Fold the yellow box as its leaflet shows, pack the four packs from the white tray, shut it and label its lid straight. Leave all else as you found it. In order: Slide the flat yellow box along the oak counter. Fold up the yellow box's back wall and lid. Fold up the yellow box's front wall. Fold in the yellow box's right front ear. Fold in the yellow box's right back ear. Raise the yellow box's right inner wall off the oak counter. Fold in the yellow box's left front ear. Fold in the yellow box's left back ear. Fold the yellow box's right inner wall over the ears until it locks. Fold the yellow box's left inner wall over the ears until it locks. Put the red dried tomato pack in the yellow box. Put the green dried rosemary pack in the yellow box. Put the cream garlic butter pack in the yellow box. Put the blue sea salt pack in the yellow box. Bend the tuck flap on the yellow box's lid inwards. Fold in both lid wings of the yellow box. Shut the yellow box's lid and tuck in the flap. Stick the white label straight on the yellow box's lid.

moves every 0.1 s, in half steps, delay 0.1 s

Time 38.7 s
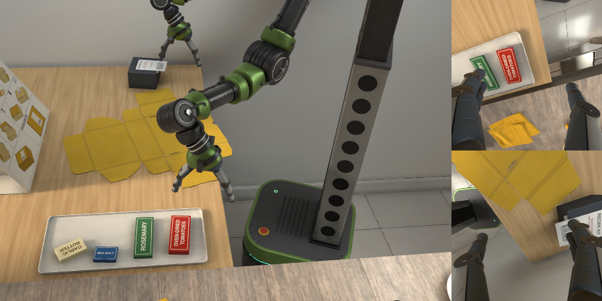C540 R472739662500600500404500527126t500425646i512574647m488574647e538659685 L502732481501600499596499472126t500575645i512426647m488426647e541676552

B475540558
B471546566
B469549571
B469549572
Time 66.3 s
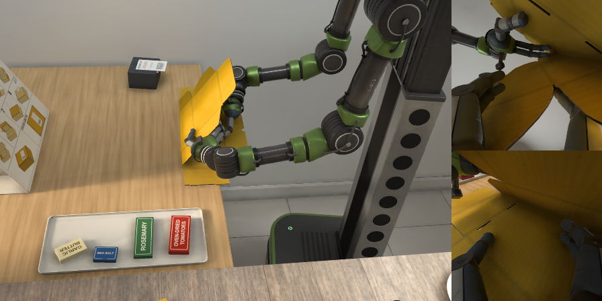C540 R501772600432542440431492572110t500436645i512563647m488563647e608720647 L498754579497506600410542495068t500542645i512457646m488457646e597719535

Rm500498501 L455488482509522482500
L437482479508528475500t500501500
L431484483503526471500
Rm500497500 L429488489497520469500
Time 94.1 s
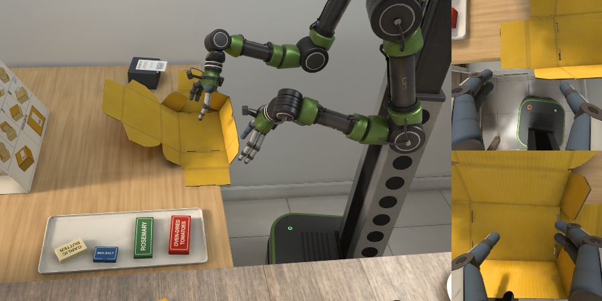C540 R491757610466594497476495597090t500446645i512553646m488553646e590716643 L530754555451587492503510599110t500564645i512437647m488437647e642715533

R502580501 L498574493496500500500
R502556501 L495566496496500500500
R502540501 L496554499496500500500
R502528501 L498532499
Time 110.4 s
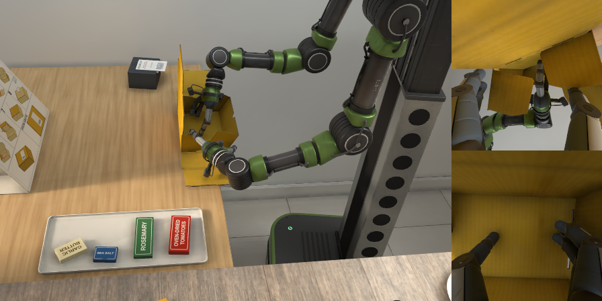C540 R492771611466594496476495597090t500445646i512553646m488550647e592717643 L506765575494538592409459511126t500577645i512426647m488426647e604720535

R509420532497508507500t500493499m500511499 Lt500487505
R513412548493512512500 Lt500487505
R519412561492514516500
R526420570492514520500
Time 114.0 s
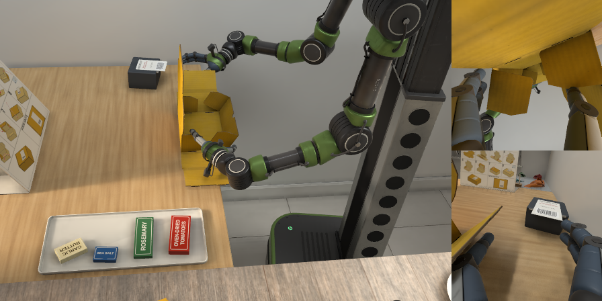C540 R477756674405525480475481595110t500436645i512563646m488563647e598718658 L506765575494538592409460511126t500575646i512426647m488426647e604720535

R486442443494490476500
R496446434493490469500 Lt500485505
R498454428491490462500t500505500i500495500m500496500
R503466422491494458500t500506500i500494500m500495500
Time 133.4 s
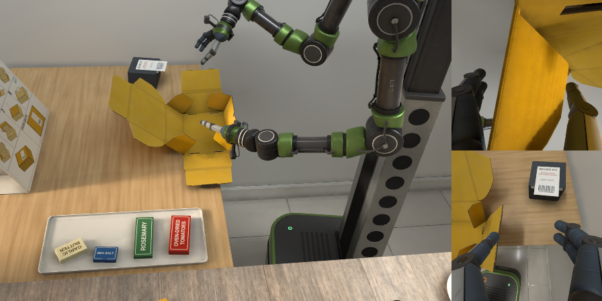C540 R493736670440579490483499598090t500446646i512553647m488552647e598718656 L515763595472539588405476481126t500575646i512427646m488426647e628719533

R502486382510492470500
R502488380510492470500
R502490380510494470500
R502490387509494471500
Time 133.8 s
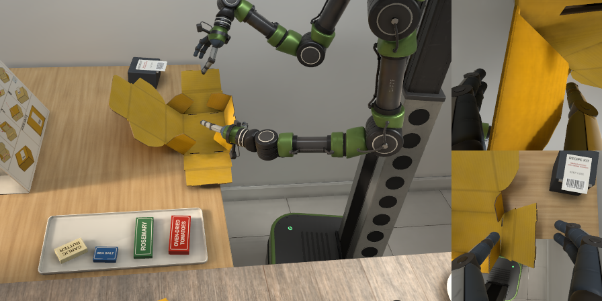C540 R493734652454588493478496598090t500446646i512553647m488552647e592717653 L515763595472539588405476481126t500575646i512427646m488426647e628719533

R501492421506496481500
R503496460
hold
hold
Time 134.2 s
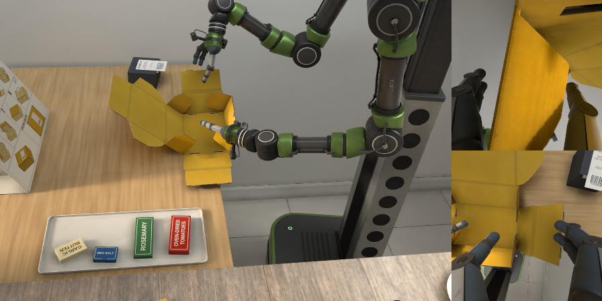C540 R493733636466594497475494597090t500446646i512553647m488552647e586715649 L515763595472539588405476481126t500575646i512427646m488426647e628719533

hold
R502498501
hold
L503498499
R504496500 L503496499
hold
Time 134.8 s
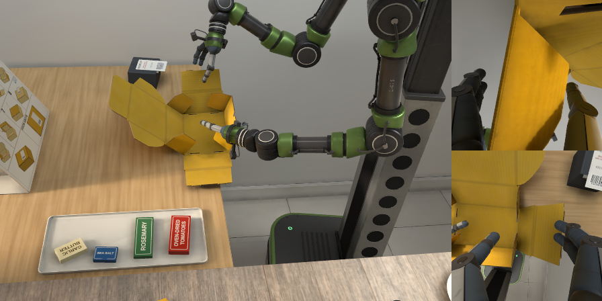C540 R494733637466594496475495597090t500446646i512553647m488552647e587715649 L515763595472539588405476481126t500575646i512427646m488426647e628719533

hold
hold
hold
R503512471t500507500i500491500m500492500
R505522444t500511500i500488500m500489500
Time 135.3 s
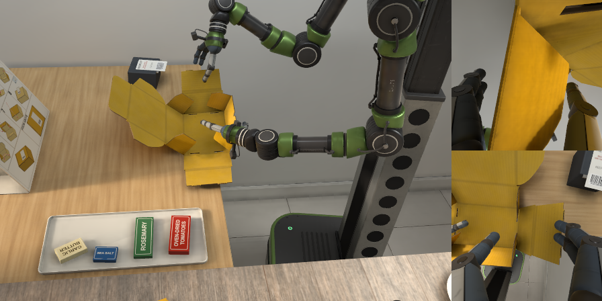C540 R494732636466594496475495597090t500446646i512553647m488552647e587715649 L515762595472539588405476481126t500575646i512427646m488426647e629719533

R509532422t500511500m500490500
R509532418t500504500m500496500
R509532418502500501500i500499500
R508536421t500507499i500494500m500494500
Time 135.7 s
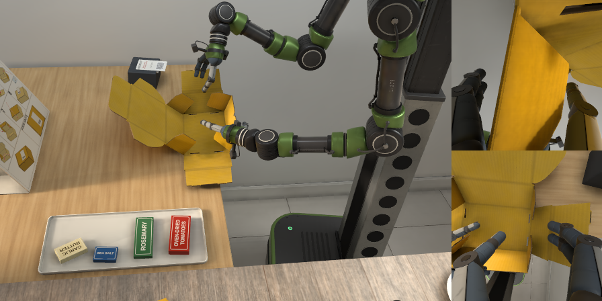C540 R495737625466594496475495597069t500456646i512542647m488542647e589716646 L515762595472539588405476481126t500575646i512427646m488426647e629719533

R508548432t500502500i500499500m500498500
R508564447t500508499i500494499m500494499
R506586468t500499500i500502500m500501500
R504600484
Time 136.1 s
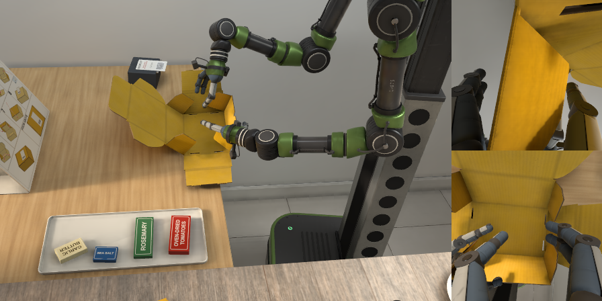C540 R496747612466594498475494597059t500462645i512537646m488538646e592717643 L515762594472539588405476481126t500575646i512427646m488426647e628719533

R503604497
R502596501
R502576501499502502500
R502556501
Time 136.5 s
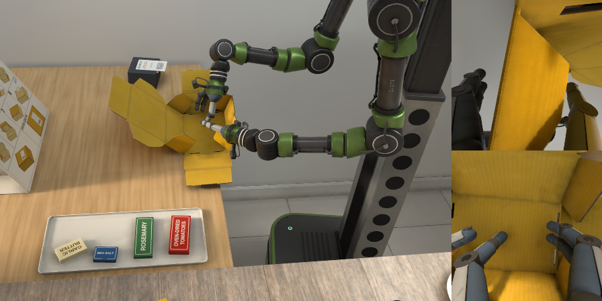C540 R496765611466594497475494597064t500459646i512540647m488540647e595718643 L515762595472539588405476481126t500575646i512427646m488426647e628719533

R503540499
R503530499500500500500 L503498499
R502524501t500499500 L506494491
R501524503 L507488481
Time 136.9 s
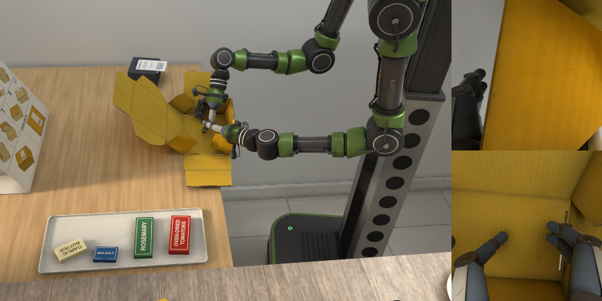C540 R496771610465594497476494597063t500460645i512540647m488540647e596718643 L516762594472539588405476481126t500575646i512427646m488426647e629718533

L508476469500504500500
Rt500498501 L508466458502510501500
Rt500497501 L507456449502518501500
L505450444500526500500
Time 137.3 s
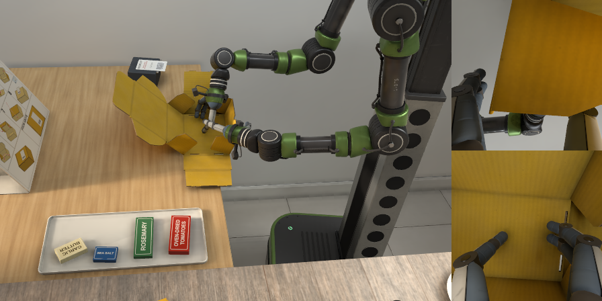C540 R496771611465594496476495597064t500460645i512540647m488540646e596718643 L518757589475538589404476484126t500575646i512427646m488426647e631718534

L495450436499530497500
L484460427498528495500
Rt500496502 L469474417499522491500
L456486410498514488500
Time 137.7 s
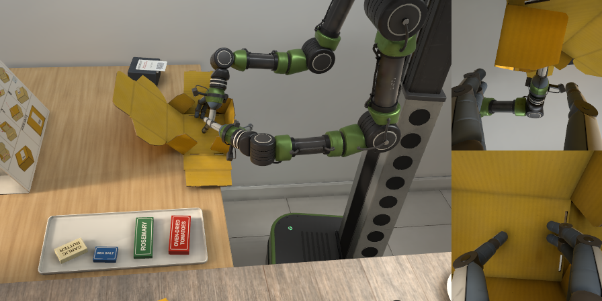C540 R496771611465594496476495597064t500460645i512540647m488540646e596718643 L517749577491539592403477500126t500575646i512427646m488426647e625719538

Rm500501501 L447494406498510488500
L445496405498510488500
L443500411498510488500
R502524501t500495501 L444502420498510488500
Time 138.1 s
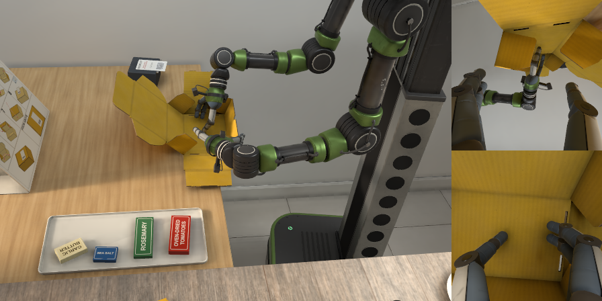C540 R496771611465594496476495597064t500460646i512540647m488540646e596718643 L509748560500540592402484507126t500575646i512427646m488426647e609720536

L444508439498512488500
L446514457500514489500
Rt500494501 L448520479501516492500
Rm500501502 L450524495502516494500
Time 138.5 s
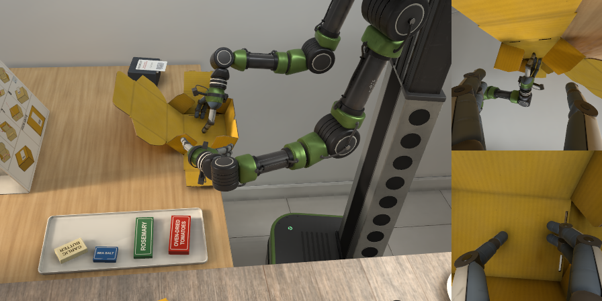C540 R496771611465594496476495597064t500460646i512540647m488540646e596718643 L500750550510539592401491514126t500575646i512427646m488426647e592718529

L451526509502518494500
L454526514501518496500
Rt500493501 L468518511
L483508506500506500500
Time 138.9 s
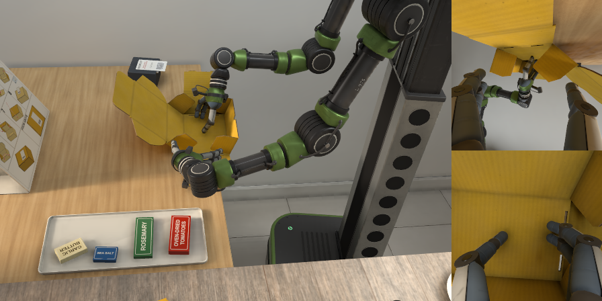C540 R496771611465594496476495597064t500460646i512540647m488540647e596718643 L492754551521537591403493525126t500575646i512427646m488426647e577713524

Rm500502501
L499500502500500500500
Rt500492501
hold
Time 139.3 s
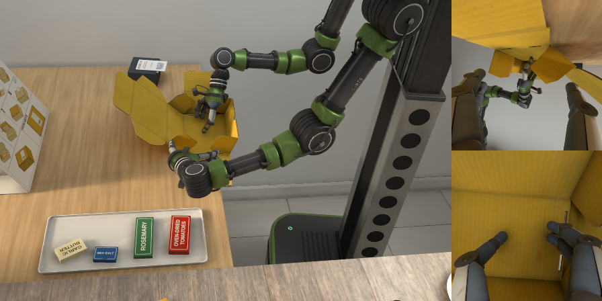C540 R496771611465594496476495597064t500460646i512540647m488540647e596718643 L491755551522537590404493526126t500575646i512427646m488426647e573711523

hold
Rt500492500 L497500501
L496502500
Rt500492500m500503500
Rt500492501
hold
